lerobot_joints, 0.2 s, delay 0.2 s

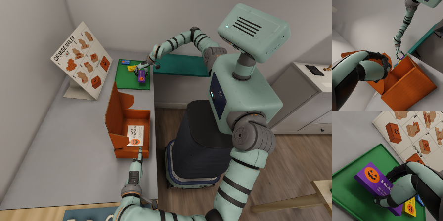R joints 13 87 -16 121 67 -59 64, 466 -381 812, 0 0 -100, 100 1 0, 40, tips 13 12 105, 18 65 105, 4 65 105. L joints 29 51 -3 91 157 -99 -44, 467 237 882, 0 -65 -76, 0 76 -65, 0, tips 27 -66 79, 24 -92 102, 5 -33 53. Torso joints 173. Base. Camera 454 449 1486, -16 -61 -78, -99 7 14
{"right_j1.pos": 13.0, "right_j2.pos": 87.0, "right_j3.pos": -16.0, "right_j4.pos": 121.2, "right_j5.pos": 66.8, "right_j6.pos": -58.8, "right_j7.pos": 64.4, "right_grip.pos": 50, "right_thumb_x.pos": 13.2, "right_thumb_y.pos": 12.4, "right_thumb_z.pos": 104.5, "right_index_x.pos": 18.0, "right_index_y.pos": 64.6, "right_index_z.pos": 105.1, "right_middle_x.pos": 3.9, "right_middle_y.pos": 65.1, "right_middle_z.pos": 105.4, "left_j1.pos": 29.1, "left_j2.pos": 50.8, "left_j3.pos": -2.9, "left_j4.pos": 91.1, "left_j5.pos": 156.9, "left_j6.pos": -98.8, "left_j7.pos": -43.7, "left_grip.pos": 0, "left_thumb_x.pos": 27.2, "left_thumb_y.pos": -65.7, "left_thumb_z.pos": 79.5, "left_index_x.pos": 24.1, "left_index_y.pos": -92.4, "left_index_z.pos": 102.2, "left_middle_x.pos": 4.6, "left_middle_y.pos": -33.4, "left_middle_z.pos": 53.3, "t1.pos": 173.3, "forward.pos": 0.0, "left.pos": 0.0, "turn_left.pos": 0.0}

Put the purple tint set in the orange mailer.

{"right_j1.pos": 12.9, "right_j2.pos": 88.7, "right_j3.pos": -15.1, "right_j4.pos": 121.7, "right_j5.pos": 68.7, "right_j6.pos": -58.7, "right_j7.pos": 64.4, "right_grip.pos": 31, "right_thumb_x.pos": 14.0, "right_thumb_y.pos": 28.4, "right_thumb_z.pos": 101.8, "right_index_x.pos": 17.5, "right_index_y.pos": 53.1, "right_index_z.pos": 103.2, "right_middle_x.pos": 4.0, "right_middle_y.pos": 58.4, "right_middle_z.pos": 104.1, "left_j1.pos": 29.1, "left_j2.pos": 50.8, "left_j3.pos": -2.9, "left_j4.pos": 91.1, "left_j5.pos": 156.9, "left_j6.pos": -98.8, "left_j7.pos": -43.7, "left_grip.pos": 0, "left_thumb_x.pos": 27.9, "left_thumb_y.pos": -65.4, "left_thumb_z.pos": 80.0, "left_index_x.pos": 24.1, "left_index_y.pos": -92.6, "left_index_z.pos": 102.1, "left_middle_x.pos": 4.6, "left_middle_y.pos": -33.5, "left_middle_z.pos": 53.3, "t1.pos": 173.3, "forward.pos": 0.0, "left.pos": -0.2, "turn_left.pos": 0.0}
